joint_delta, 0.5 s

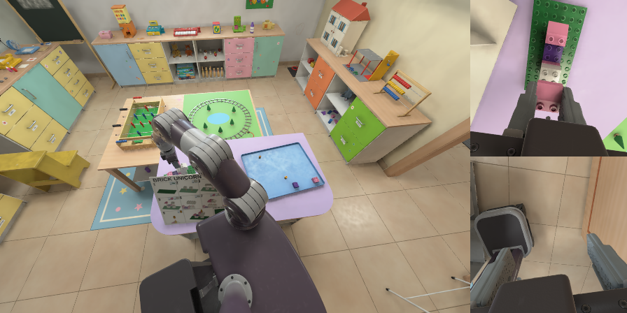R joints 43 17 30 101 0 31 -43, 320 -432 1032, 0 0 -100, 0 -100 0, 94. L joints 114 51 26 65 -1 38 66, -136 626 920, -1 -1 -100, 2 100 -1, 30. Torso joints 812. Base. Head 65 56. Camera -31 66 1676, 24 51 -83, 91 -42 0

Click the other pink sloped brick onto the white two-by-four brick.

R500500500500499499501500 L503514502492496487503470 B500500500
